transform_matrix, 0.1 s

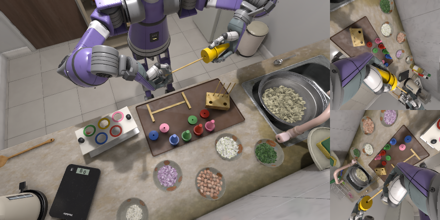R 468 -61 396, -15 99 -9, 19 -6 -98, 0, tips 17 37 106, 19 53 108, 6 45 63, -11 43 56. L 443 104 401, 15 -98 -10, -32 -15 94, 32, tips 15 -23 124, 23 -69 125, 6 -70 125, -10 -44 56. Base. Camera 806 -199 855, -42 13 -90, 34 94 -2
right matrix: 0.971 0.191 -0.145 0.468 0.160 -0.064 0.985 -0.061 0.179 -0.980 -0.093 0.396; gripper: 0.000; thumb: 0.017 0.037 0.106; index: 0.019 0.053 0.108; middle: 0.006 0.045 0.063; ring: -0.011 0.043 0.056
left matrix: 0.935 -0.319 0.155 0.443 0.111 -0.150 -0.982 0.104 0.337 0.936 -0.105 0.401; gripper: 0.032; thumb: 0.015 -0.023 0.124; index: 0.023 -0.069 0.125; middle: 0.006 -0.070 0.125; ring: -0.010 -0.044 0.056
base: 0.000 0.000 0.000

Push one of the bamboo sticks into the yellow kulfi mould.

right matrix: 0.971 0.191 -0.145 0.468 0.160 -0.064 0.985 -0.061 0.179 -0.980 -0.092 0.396; thumb: 0.018 0.043 0.103; index: 0.020 0.046 0.104
left matrix: 0.935 -0.320 0.155 0.445 0.112 -0.150 -0.982 0.097 0.337 0.936 -0.104 0.401; gripper: 0.016; thumb: 0.019 -0.063 0.108; index: 0.021 -0.049 0.119; middle: 0.005 -0.048 0.115
